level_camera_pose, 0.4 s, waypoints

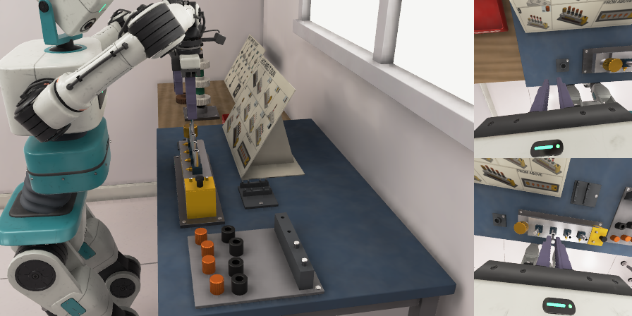R -125 426 1191, 0 100 0, 16 0 -99, 11. L -197 448 1488, 0 100 0, 24 0 -97, 21. Base. Camera 627, 0 43 90, 100 1 0
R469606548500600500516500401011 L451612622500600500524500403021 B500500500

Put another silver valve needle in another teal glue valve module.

R469610548500600500516500401000
